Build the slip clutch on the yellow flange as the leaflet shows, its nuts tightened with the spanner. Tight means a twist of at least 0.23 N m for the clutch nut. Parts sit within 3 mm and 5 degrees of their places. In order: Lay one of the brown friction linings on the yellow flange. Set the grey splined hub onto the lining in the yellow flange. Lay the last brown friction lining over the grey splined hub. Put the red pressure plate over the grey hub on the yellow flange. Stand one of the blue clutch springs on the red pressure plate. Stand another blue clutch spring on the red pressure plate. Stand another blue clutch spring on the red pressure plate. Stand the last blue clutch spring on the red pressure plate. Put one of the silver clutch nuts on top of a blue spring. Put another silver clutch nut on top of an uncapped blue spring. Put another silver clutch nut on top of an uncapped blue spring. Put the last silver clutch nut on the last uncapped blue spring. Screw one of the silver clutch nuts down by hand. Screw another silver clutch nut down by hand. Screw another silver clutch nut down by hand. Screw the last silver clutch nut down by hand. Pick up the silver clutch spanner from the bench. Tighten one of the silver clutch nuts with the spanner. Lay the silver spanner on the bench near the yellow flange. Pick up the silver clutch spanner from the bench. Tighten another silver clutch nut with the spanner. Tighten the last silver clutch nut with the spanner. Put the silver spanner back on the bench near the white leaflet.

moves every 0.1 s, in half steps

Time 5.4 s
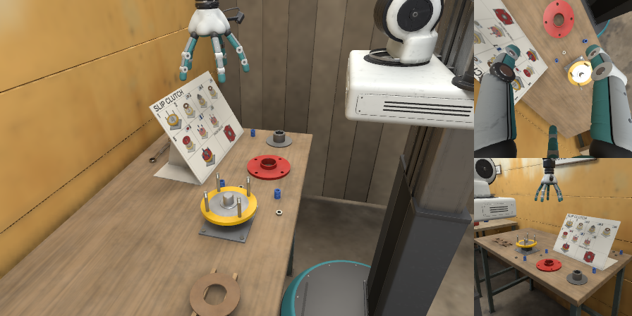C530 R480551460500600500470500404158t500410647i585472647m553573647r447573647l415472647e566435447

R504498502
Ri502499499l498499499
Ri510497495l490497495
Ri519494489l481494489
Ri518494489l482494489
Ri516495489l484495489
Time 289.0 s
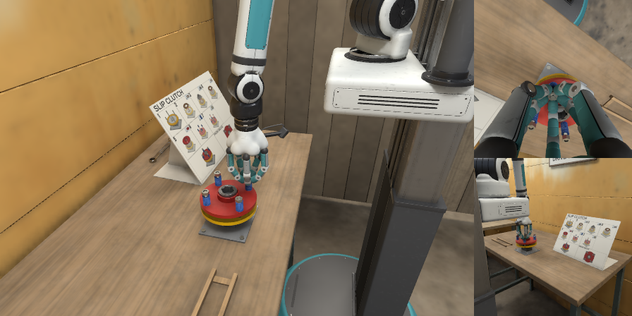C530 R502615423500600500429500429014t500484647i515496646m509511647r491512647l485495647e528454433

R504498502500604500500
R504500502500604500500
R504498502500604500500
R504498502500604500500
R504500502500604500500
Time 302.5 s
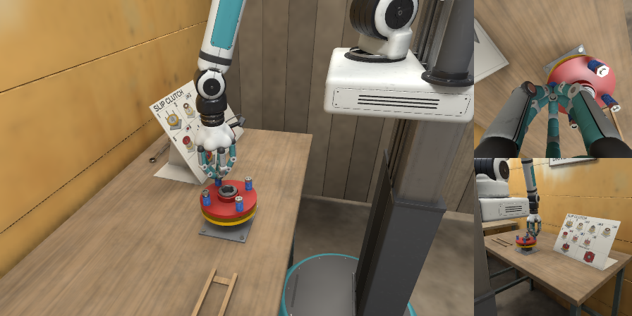C530 R481614429500600500472500404015t500485647i515496648m509513647r491513647l485496647e522459439

R503498504500604500500
R503498504500604500500
R504498502500604500500m496496497
R504498502500604500500
R503498504500604500500
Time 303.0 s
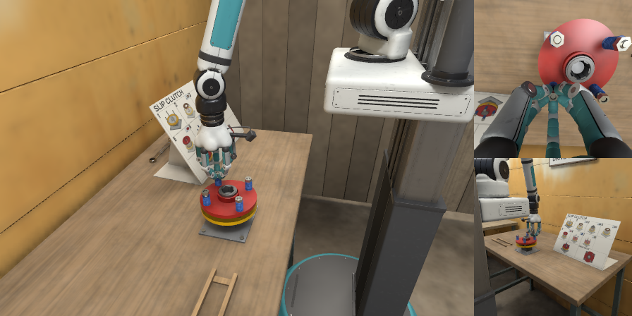C530 R481614429500600500405500470015t500485647i515496648m509513647r491513647l486496647e522459439

R503498504500604500500
R503498504500604500500
R504498502500604500500i492502496l505500498
R504498502500602500500
R504498502500602500500
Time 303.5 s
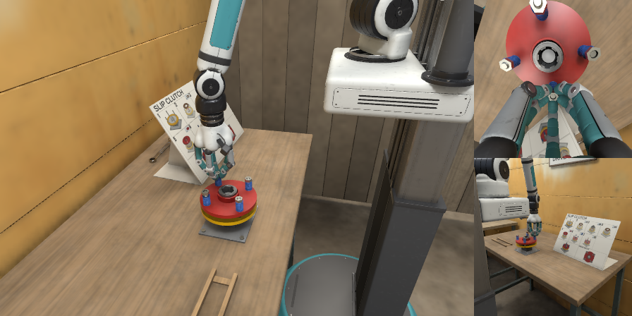C530 R481614429500600500422500562014t500484647i515495648m508513647r491512647l486496647e522459439

R503498504500604500500
R503498504502604501500
R504498502502604501500
R504498502500604500500i492502496m499496498r502497498l505501498
R504498502500604500500
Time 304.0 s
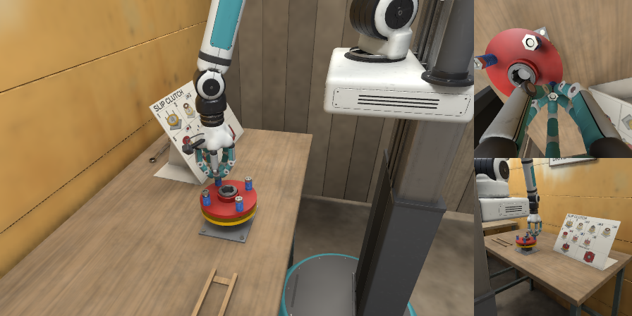C530 R481614429500600500508500600014t500484647i515495648m508512647r491511647l486495648e522459439

R504498502500604500500
R504498502500602500500
R504498502500602500500
R504498502502596501500
R504498502502560501500
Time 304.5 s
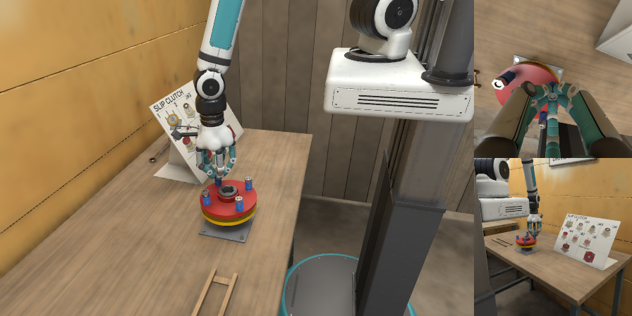C530 R481614429500600500586500551014t500484647i515495648m508512646r491511647l485495648e522459439

R504498502500522500500
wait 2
Ri494502497m499497499r502498499l504500498
Rt500501499i498501499m500499499r501499499l501500499
Rt500499500i501500500m500501500r500501500l499500500
Rr499501500
Rt500499500i501500500m501501500l499500500
Rt500499500i501500500m501501500r499501500
Rt500497500i503499500m502503500r498503500l497499500
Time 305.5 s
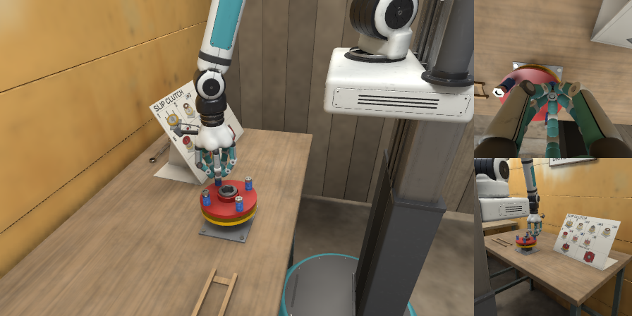C530 R481614429500600500590500543018t500481648i516494648m509513646r490513647l484495648e522459439

Rt500496500i504499500m502503500r497503500l496499500
Rr498503500
Rt500500499i502500499l498499499
R502498501499494502500m501501500
R502498501499456502500t500502499i500500499l500500499
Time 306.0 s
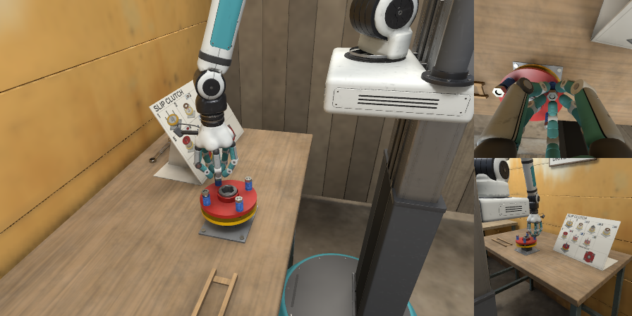C530 R481614429500600500590500545024t500479647i520493647m511516646r488516647l480494647e522459439

R502498501500418500500
R502498501500400500500
R502498501500398500500
R504498502500396500500
R504498502500396500500l501500500
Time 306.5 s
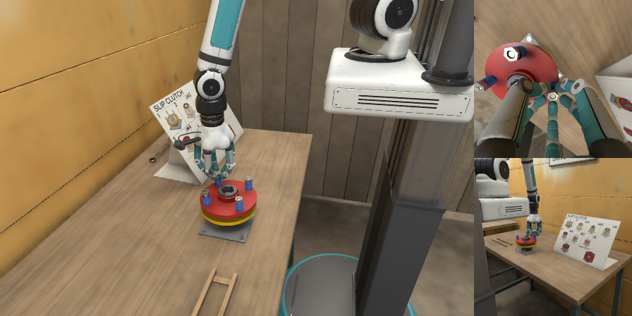C530 R481614429500600500522500597024t500480647i520493647m511516646r488516647l480494647e522459439

R502498501500396500500
R502498501500396500500
R504498502500398500500
R504498502498398499500
R502498501498396499500
